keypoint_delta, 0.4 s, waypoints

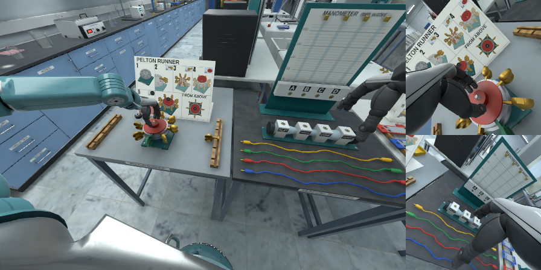R 354 215 249, 0 100 0, 34 0 94, 96, tips 15 -12 123, 21 106 124, 4 106 125. L -211 395 448, -1 100 -1, -25 -1 -97, 40, tips 15 -20 124, 21 -74 125, 4 -74 125. Base. Camera 1363, 0 74 68, 100 0 0

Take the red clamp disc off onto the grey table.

R500501500t500500500 L499500501469499521530499482t500500500i500501500m500500500 B500500500
